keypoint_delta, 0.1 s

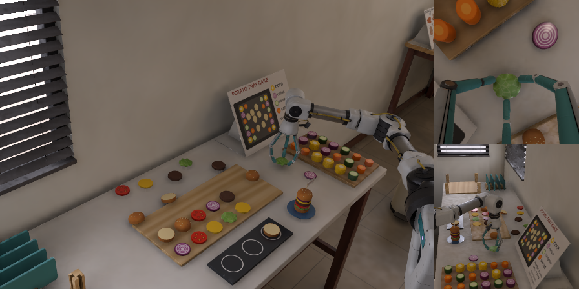R 380 1074 1583, 0 100 0, -27 0 -96, 53, tips 0 -32 199, 29 16 199, -29 17 199. Base. Camera 1113, 5 54 84, 100 -9 0

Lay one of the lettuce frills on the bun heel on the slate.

R499498494495499486503499514t500502500i496498499m504498499 B500500500
